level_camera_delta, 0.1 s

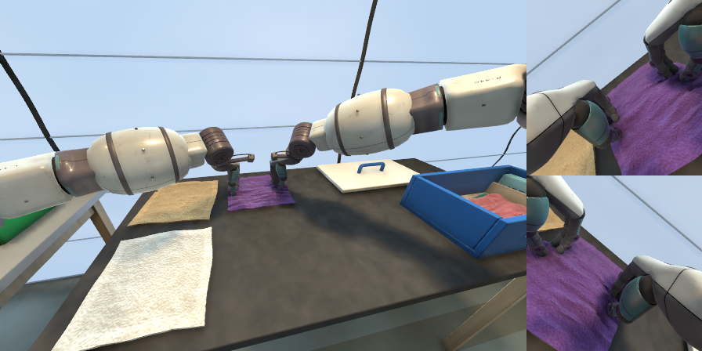R 65 384 626, 1 100 0, -36 0 93, 11, tips 21 43 152, 30 74 154, 6 75 154. L -117 384 587, 0 100 1, 4 1 -100, 14, tips 22 -42 153, 29 -75 154, 6 -78 155. Base. Head -11 29. Camera 406, 0 48 88, 100 0 0

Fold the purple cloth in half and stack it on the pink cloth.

R500505500499500500492t501508498i500496498m500498500 L499506500499500500489t500491497i500507498m500504498 B500500500 E500500
